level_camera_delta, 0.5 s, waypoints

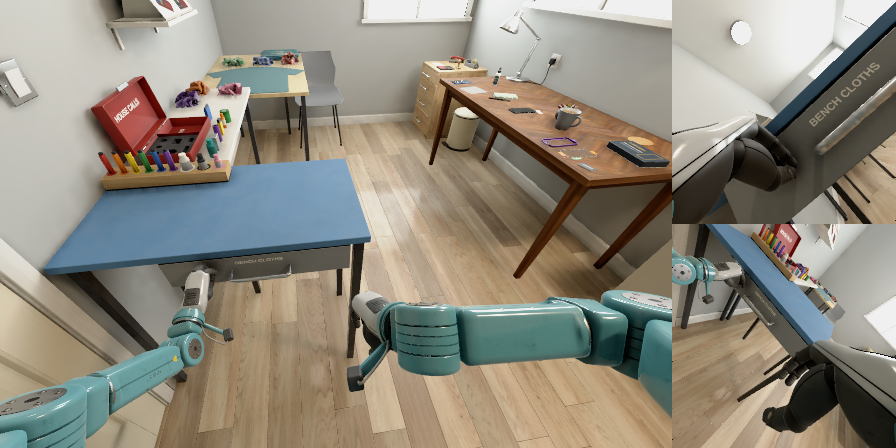R 56 498 243, 1 100 0, -32 0 95, 44, tips 14 17 124, 21 76 125, 4 77 125. L -340 617 473, -11 57 81, 8 82 -57, 0, tips 14 -41 123, 22 -51 125, 4 -50 124. Base. Head -8 42. Camera 1391, 0 67 74, 100 0 0

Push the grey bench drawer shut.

R500500500500500500499t500500500i500500500m500500500 L499500504500500500500t501497499i500502500m500499500 B500500500 E499500
